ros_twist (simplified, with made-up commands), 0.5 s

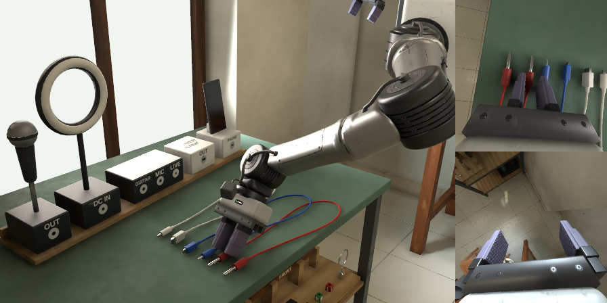R 351 -447 359, 32 30 -90, 85 -51 13, 94. L 243 680 21, 12 63 -77, 98 -19 0, 22. Base. Camera -155 1317 529, 49 -79 -38, -85 -53 0

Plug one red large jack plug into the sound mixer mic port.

right_twist: {linear: {x: 0.000, y: 0.000, z: 0.000}, angular: {x: 0.00, y: 0.00, z: 0.00}}
right_gripper: {position: 0.094}
left_twist: {linear: {x: 0.000, y: 0.000, z: 0.000}, angular: {x: 0.00, y: 0.00, z: 0.00}}
left_gripper: {position: 0.000}
cmd_vel: {linear: {x: 0.000, y: 0.000}, angular: {z: 0.000}}
